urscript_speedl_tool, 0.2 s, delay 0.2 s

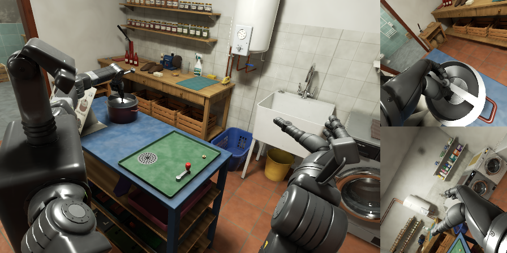R 252 192 397, -12 -15 98, 99 -1 12, 96, tips 15 -12 123, 21 106 124, 4 106 125, -13 107 122, -28 104 102. L -406 556 1377, 14 98 10, 49 2 -87, 28, tips 15 -26 124, 24 -68 126, 7 -68 125, -10 -40 66, -21 -39 60. Base. Camera 1591, 4 48 87, 100 -8 0

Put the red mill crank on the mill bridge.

speedl(in_tool([0.000, 0.000, 0.000, 0.00, 0.00, 0.00]), a=5) # right
rq_move(0) # right
set_thumb([0.000, 0.000, 0.000]) # right
set_index([0.000, 0.000, 0.000]) # right
set_middle([0.000, 0.000, 0.000]) # right
set_ring([0.000, 0.000, 0.000]) # right
set_little([0.000, 0.000, 0.000]) # right
speedl(in_tool([0.095, 0.131, -0.071, 0.26, 0.14, -0.05]), a=5) # left
rq_move(149) # left
set_thumb([0.000, 0.000, 0.000]) # left
set_index([0.000, 0.000, 0.000]) # left
set_middle([0.000, 0.000, 0.000]) # left
set_ring([0.000, 0.000, 0.000]) # left
set_little([0.000, 0.000, 0.000]) # left
set_base([0.000, 0.000, 0.00])
